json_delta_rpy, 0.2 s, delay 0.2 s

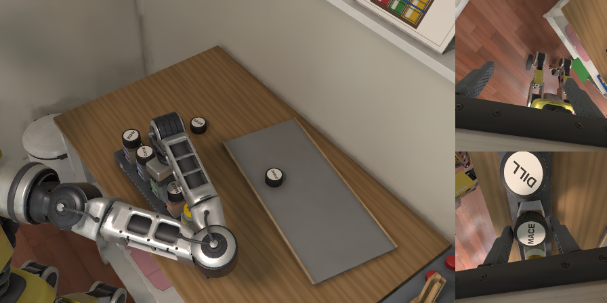R 260 -341 936, 0 0 -100, 87 -49 0, 57. L 348 249 1169, 0 0 -100, 0 -100 0, 110. Base. Camera -479 -719 1973, 64 21 -74, 31 -95 0

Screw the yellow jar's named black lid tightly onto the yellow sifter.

{"right": {"position": {"x": 10.5, "y": 1.5, "z": 23.4}, "rotation": {"roll": 0.0, "pitch": 0.0, "yaw": 2.5}}}
